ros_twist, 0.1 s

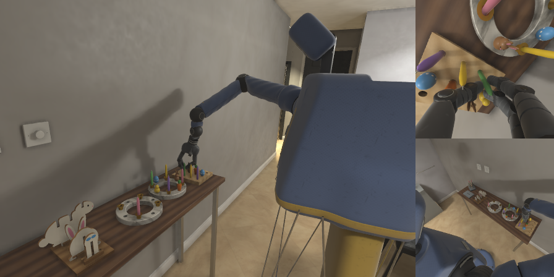R 760 -304 90, 33 -9 -94, 89 36 27, 1, tips 0 -13 177, 15 14 179, -15 8 177. Base. Camera 138 944 659, 34 -90 -26, -93 -36 3

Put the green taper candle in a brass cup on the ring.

twist: {linear: {x: -0.004, y: 0.002, z: 0.085}, angular: {x: 0.00, y: 0.00, z: 0.00}}
gripper: {position: 0.000}
thumb: {thumb_x: 0.000, thumb_y: 0.000, thumb_z: 0.000}
index: {index_x: 0.000, index_y: 0.000, index_z: 0.000}
middle: {middle_x: 0.000, middle_y: 0.000, middle_z: 0.000}
cmd_vel: {linear: {x: 0.000, y: 0.000}, angular: {z: 0.00}}
